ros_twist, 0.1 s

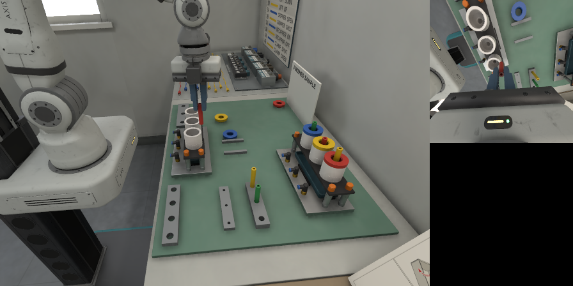R 407 11 1022, 1 -1 -100, 98 -19 1, 11. Base. Camera 416 -538 1302, 4 80 -59, 100 -7 -3

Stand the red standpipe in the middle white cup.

twist: {linear: {x: -0.062, y: 0.125, z: -0.029}, angular: {x: 0.00, y: 0.00, z: 0.00}}
gripper: {position: 0.008}
cmd_vel: {linear: {x: 0.000, y: 0.000}, angular: {z: 0.00}}
